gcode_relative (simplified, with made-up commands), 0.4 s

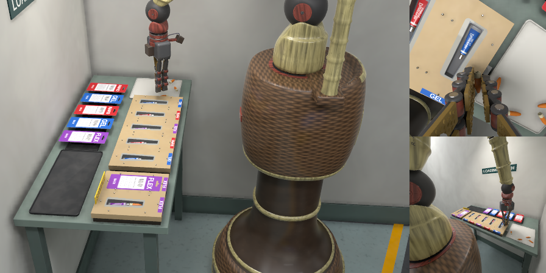R 488 -157 78, 0 0 -100, 51 -86 0, 9. Camera 339 1397 871, -1 -84 -54, -100 -1 3

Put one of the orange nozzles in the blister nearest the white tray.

G91 G1 X-3.6 Y31.6 Z-6.5 A-0.2 B0.0 C-24.8 S8.0
